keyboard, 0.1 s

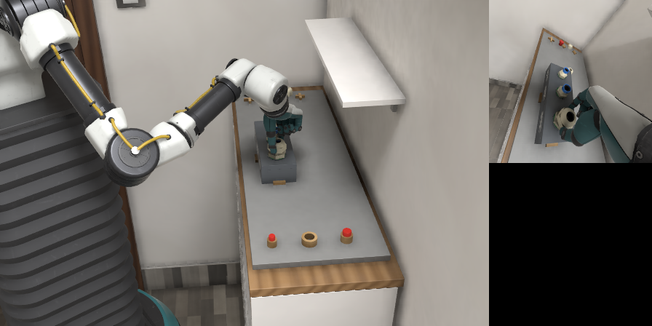R 55 695 1166, 0 100 -1, 36 0 93, 24, tips 15 20 125, 15 75 126, 6 44 74, -10 40 66, -21 39 60. Base. Camera 796, -2 54 84, 100 3 0

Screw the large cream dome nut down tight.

> e11 x17 thumb 0 6 -2 index 1 -6 -2 middle 0 0 -1 ring 0 0 -1 little 0 0 -1
